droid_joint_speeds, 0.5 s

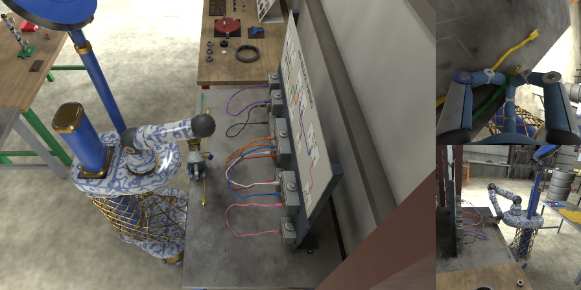R joints 9 63 44 138 94 -83 77, 311 -16 13, 8 -71 -70, -82 -44 35, 10, tips 0 -14 131, 10 6 127, -9 9 132. Torso joints 573. Base. Camera 475 -745 1305, -4 59 -81, 100 3 -3

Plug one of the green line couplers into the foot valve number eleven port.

[-0.10, 0.01, 0.00, -0.10, 0.16, -0.18, -0.02, 1.00, 0.000, 0.003, 0.000, -0.003, -0.001, 0.000, 0.000, 0.000, 0.002, -0.001, 0.000, 0.000, 0.000]
